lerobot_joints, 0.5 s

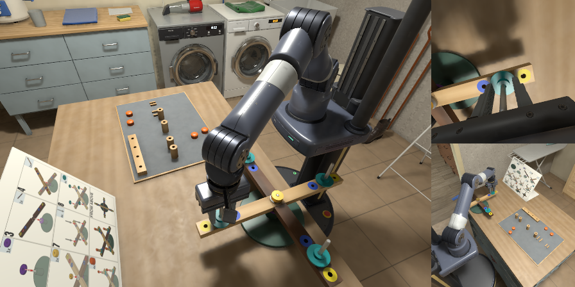R joints -35 60 47 0 74 -58, 566 349 111, 0 -1 -100, 100 5 0, 36. Torso joints 533. Base. Camera 696 637 636, -26 -69 -67, -94 34 2
{"j1.pos": -34.6, "j2.pos": 59.6, "j3.pos": 46.6, "j4.pos": -0.2, "j5.pos": 73.9, "j6.pos": -58.3, "grip.pos": 32, "t1.pos": 533.0, "forward.pos": 0.0, "left.pos": 0.0, "turn_left.pos": 0.0}

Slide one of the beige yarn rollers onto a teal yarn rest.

{"j1.pos": -27.5, "j2.pos": 52.9, "j3.pos": 55.7, "j4.pos": -0.2, "j5.pos": 71.3, "j6.pos": -54.3, "grip.pos": 35, "t1.pos": 533.0, "forward.pos": 0.0, "left.pos": 0.0, "turn_left.pos": 0.0}
